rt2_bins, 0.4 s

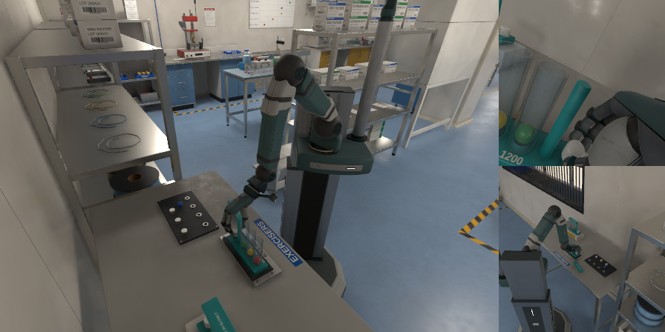R 413 -329 906, 31 -2 -95, 46 -87 17, 17, tips 15 29 124, 24 61 125, 6 60 125. Base. Camera 1084 -212 1587, -85 -9 -52, -11 99 1

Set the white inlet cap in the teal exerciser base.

0 128 128 122 128 128 128 198 128 115 131 129 136 130 128 136 131 128 128 128
